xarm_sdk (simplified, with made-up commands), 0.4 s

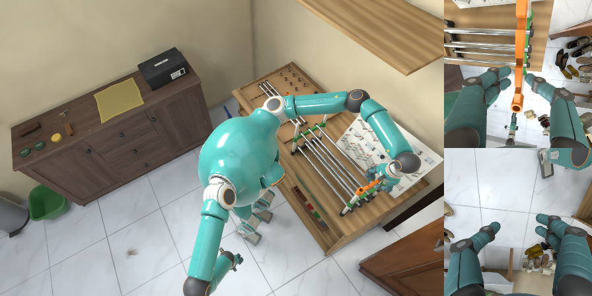R 124 -393 636, -1 2 -100, 34 94 2, 59, tips 0 -39 145, 12 37 146, -12 37 146. L 532 166 1046, -13 10 -99, 84 -51 -17, 22, tips 0 20 145, 12 -19 146, -12 -19 146. Base. Camera 364 -484 2115, -39 39 -84, 83 53 -14
right.set_servo_cartesian([123.8, -392.6, 635.9, 179.0, -0.9, 160.0])
right.set_gripper_position(398)
right.move_thumb(0.0, -38.7, 145.3)
right.move_index(11.5, 37.5, 146.3)
right.move_middle(-11.5, 37.5, 146.3)
left.set_servo_cartesian([532.2, 166.5, 1045.8, -170.5, -0.9, 58.7])
left.set_gripper_position(150)
left.move_thumb(0.0, 20.2, 144.8)
left.move_index(11.5, -19.2, 146.1)
left.move_middle(-11.5, -19.1, 146.3)
base.move(0.0, 0.0, 0.0)

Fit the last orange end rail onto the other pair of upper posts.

right.set_servo_cartesian([123.6, -392.6, 636.2, 178.9, -0.9, 160.2])
right.set_gripper_position(402)
right.move_thumb(0.0, -39.0, 145.3)
right.move_index(11.5, 37.8, 146.3)
right.move_middle(-11.5, 37.8, 146.3)
left.set_servo_cartesian([531.2, 177.5, 1080.6, -170.8, -1.0, 59.7])
left.set_gripper_position(196)
left.move_thumb(0.0, 23.6, 145.8)
left.move_index(11.5, -22.5, 147.0)
left.move_middle(-11.5, -22.9, 146.2)
